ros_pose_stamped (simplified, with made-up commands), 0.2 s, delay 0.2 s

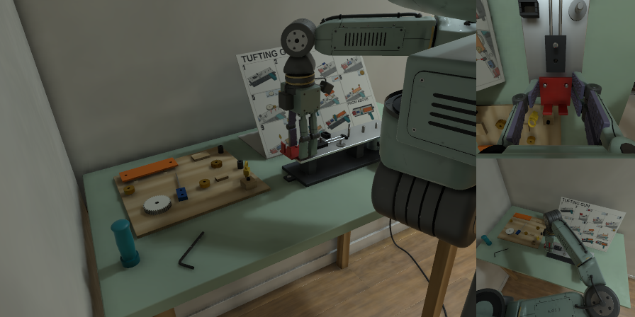R 608 -151 90, 1 0 -100, -98 18 -1, 51. Base. Camera 58 382 457, 75 -48 -46, -58 -81 -9
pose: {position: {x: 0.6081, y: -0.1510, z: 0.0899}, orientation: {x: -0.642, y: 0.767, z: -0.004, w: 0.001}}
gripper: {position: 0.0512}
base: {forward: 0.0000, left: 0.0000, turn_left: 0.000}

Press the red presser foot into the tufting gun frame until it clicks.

pose: {position: {x: 0.6081, y: -0.1510, z: 0.0759}, orientation: {x: -0.641, y: 0.767, z: -0.001, w: 0.000}}
gripper: {position: 0.0418}
